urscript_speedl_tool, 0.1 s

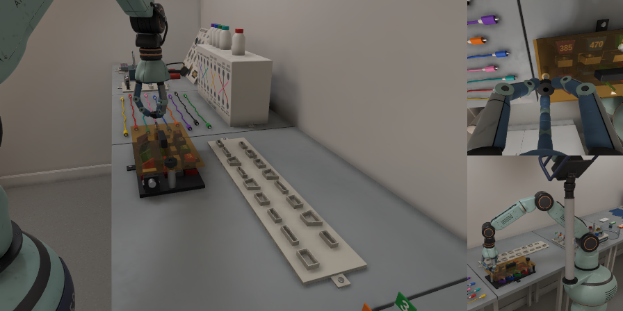R -221 287 879, 0 100 0, -29 0 -96, 24, tips 0 -18 146, 17 10 146, -19 11 146. Base. Camera 393, 1 43 90, 100 -3 0

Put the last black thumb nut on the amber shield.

speedl(in_tool([-0.001, -0.001, 0.021, 0.00, 0.00, 0.00]), a=5)
rq_move(239)
set_thumb([0.000, 0.000, 0.000])
set_index([0.000, 0.000, 0.000])
set_middle([0.000, 0.000, 0.000])
set_base([0.000, 0.000, 0.00])
